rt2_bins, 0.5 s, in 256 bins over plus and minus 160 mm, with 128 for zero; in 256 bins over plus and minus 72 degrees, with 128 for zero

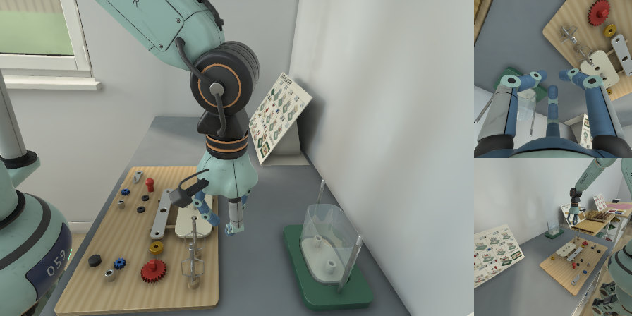R 464 -77 174, 2 7 -100, -26 96 7, 22, tips 0 -19 146, 17 10 146, -17 9 146. Base. Camera 442 -410 492, 9 86 -49, 100 -8 4

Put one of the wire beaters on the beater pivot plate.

0 82 118 114 122 128 127 216 128 128 128 128 128 128 128 128 128 128 128 128
